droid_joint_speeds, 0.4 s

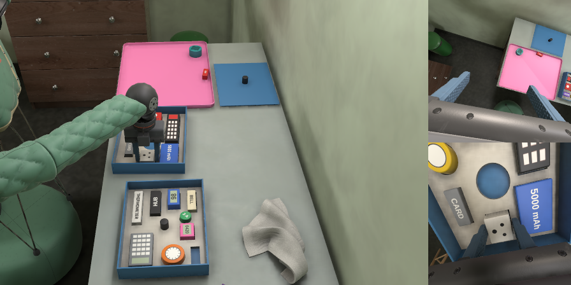R joints 106 72 -109 123 -88 84 -34, 622 -394 29, 0 0 -100, 99 -11 0, 47. L joints 137 69 -92 117 105 -103 50, 584 385 478, 43 0 -90, 0 -100 0, 110. Torso joints 545. Base. Camera 659 -1447 966, 12 75 -65, 99 -14 2

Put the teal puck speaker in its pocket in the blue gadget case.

[0.15, -0.04, -0.01, -0.01, 0.12, 0.08, -0.01, 0.57, 0.00, 0.00, 0.00, 0.00, 0.00, 0.00, 0.00, 0.00, -0.001, 0.000, 0.000, 0.000]
